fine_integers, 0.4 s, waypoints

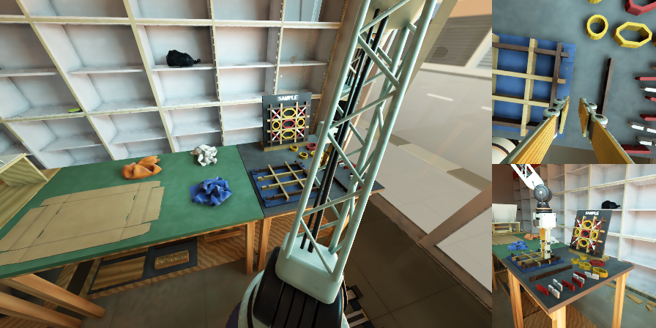R 204 -663 97, 1 1 -100, -56 -83 -1, 24. Base. Camera 37 145 651, 52 -60 -61, -75 -66 0
20360,-66277,9709,-29959,9213,-97,2383,0,0,0

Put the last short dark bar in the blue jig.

14774,-72409,8014,-30082,9270,-9,2383,3,6,1
